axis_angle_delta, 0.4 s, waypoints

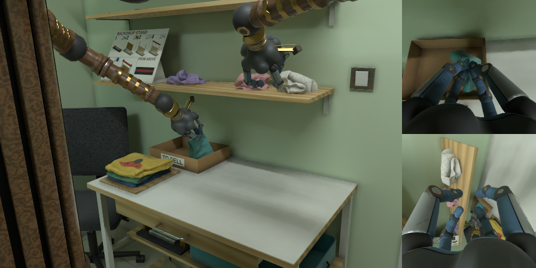R 683 -203 478, 77 16 -61, -57 61 -56, 49, tips 0 -34 179, 35 0 179, 0 34 179, -35 0 179. L 877 264 161, 75 -2 -66, 42 -75 50, 3, tips 0 10 182, 12 -3 182, 2 -13 180, -11 2 181. Base. Camera -357 -725 617, 76 59 -28, 61 -79 -4

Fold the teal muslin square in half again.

right position: 0.0 0.0 0.0; gripper: 4.9; thumb: 0.0 0.1 0.0; index: 0.0 0.0 0.0; middle: 0.0 0.0 0.0; ring: 0.0 0.0 0.0
left position: -3.8 -7.0 0.1; rotation: -0.41 -0.22 -0.88 4.3; gripper: 0.0; thumb: 0.0 -1.7 -1.0; index: -2.3 0.3 -1.4; middle: -0.2 2.0 -1.2; ring: 2.1 -0.2 -1.3
base: 0.0 0.0 0.0
